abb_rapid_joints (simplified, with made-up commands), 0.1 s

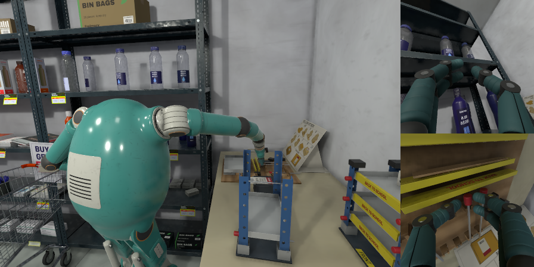R joints 77 49 -89 38 104 -35 -15, 711 -407 43, 54 2 -84, 80 31 52, 19, tips 0 -18 146, 12 17 147, -12 17 146. L joints -13 48 -22 127 37 63 50, 291 249 320, 50 -26 83, -5 -96 -27, 12, tips 0 15 145, 12 -14 147, -12 -14 146. Torso joints 479. Base. Camera -652 -716 539, 86 47 -21, 47 -88 -3
T_ROB_R: MoveAbsJ [77.0,49.2,-88.6,38.4,103.5,-34.9,-14.5], v10, fine, tool0;
T_ROB_R: g_MoveTo 18.5;
T_ROB_R: Set_thumb [0.0,-18.4,145.8];
T_ROB_R: Set_index [11.5,17.2,146.9];
T_ROB_R: Set_middle [-11.5,17.3,146.5];
T_ROB_L: MoveAbsJ [-13.2,48.0,-22.2,127.4,37.1,62.7,50.3], v10, fine, tool0;
T_ROB_L: g_MoveTo 12.5;
T_ROB_L: Set_thumb [0.0,15.3,145.3];
T_ROB_L: Set_index [11.5,-14.4,146.8];
T_ROB_L: Set_middle [-11.5,-14.0,146.5];
Set_torso [479.0];
Set_base [0.0,0.0,0.0];

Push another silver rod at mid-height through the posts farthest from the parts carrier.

T_ROB_R: MoveAbsJ [76.2,46.1,-87.0,33.1,104.7,-35.3,-17.8], v300, fine, tool0;
T_ROB_R: g_MoveTo 18.9;
T_ROB_R: Set_thumb [0.0,-18.7,145.9];
T_ROB_R: Set_index [11.5,17.1,146.9];
T_ROB_R: Set_middle [-11.5,17.9,147.3];
T_ROB_L: Set_thumb [0.0,15.4,145.3];
T_ROB_L: Set_index [11.5,-14.7,146.0];
T_ROB_L: Set_middle [-11.5,-14.2,146.5];
